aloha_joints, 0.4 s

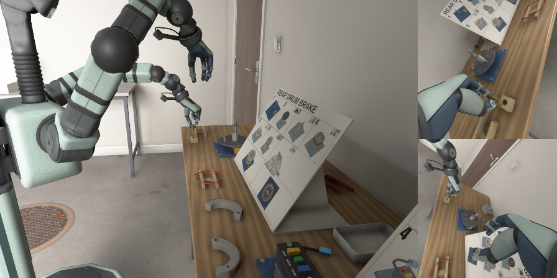R joints 170 43 52 86 83 -35 -63, 440 -301 308, -1 0 -100, 98 17 -1, 39, tips 12 14 104, 20 65 105, 5 65 105, -8 34 55. L joints 118 1 56 57 31 -38 -69, 607 -63 73, 0 0 -100, -46 89 0, 0, tips 13 -33 103, 14 -47 104, 5 -38 53, -9 -35 48. Torso joints 541. Base. Camera -138 -961 421, 64 69 -33, 73 -68 0
[2.065, 0.012, 0.985, 0.987, 0.533, -0.665, -1.206, 0.00, 0.013, -0.033, 0.103, 0.014, -0.047, 0.104, 0.005, -0.038, 0.053, -0.009, -0.035, 0.048, 2.965, 0.743, 0.908, 1.500, 1.456, -0.620, -1.092, 0.48, 0.012, 0.014, 0.104, 0.020, 0.065, 0.105, 0.005, 0.065, 0.105, -0.008, 0.034, 0.055, 0.541, 0.000, 0.000, 0.000]

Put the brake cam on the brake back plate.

[2.214, 0.225, 1.036, 1.183, 0.643, -0.707, -1.272, 0.00, 0.015, -0.042, 0.100, 0.015, -0.037, 0.100, 0.005, -0.038, 0.052, -0.009, -0.035, 0.048, 2.966, 0.741, 0.907, 1.496, 1.456, -0.621, -1.094, 0.48, 0.013, 0.013, 0.104, 0.020, 0.065, 0.105, 0.005, 0.065, 0.105, -0.008, 0.034, 0.055, 0.540, 0.000, 0.000, 0.000]
